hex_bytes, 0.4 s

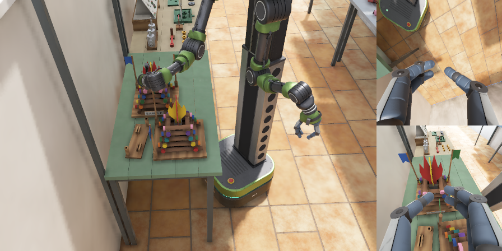R -239 1048 1418, 7 53 85, 100 -6 -4, 20, tips 0 -19 145, 12 18 146, -12 18 147. L 496 1121 1041, 0 100 0, 85 0 -52, 20, tips 0 19 145, 12 -17 146, -12 -18 147. Base. Camera 2203, -3 71 71, 100 4 0

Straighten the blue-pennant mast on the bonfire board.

8E880B74D80C806812D74800800800800800800800800800800800800800800800D80800800800800800800800800800800800800
